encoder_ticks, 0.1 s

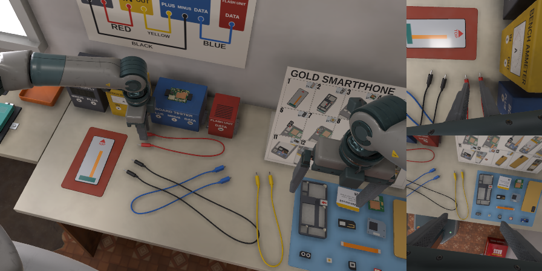R joints -15 118 9 128 -72 68 -139, 418 -434 286, 0 0 -100, 0 -100 0, 128. L joints 77 21 -95 90 -102 80 -10, 610 57 48, -1 0 -100, 99 16 -1, 25. Torso joints 736. Base. Camera 62 -233 985, 52 10 -85, 23 -97 2
1880,3389,2155,3506,1228,2826,462,128,2922,2282,962,3069,889,2961,1936,25,736,0,0,2048

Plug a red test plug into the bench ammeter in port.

1881,3389,2155,3507,1228,2826,463,128,2906,2261,957,3008,875,2938,1902,25,736,0,0,2048
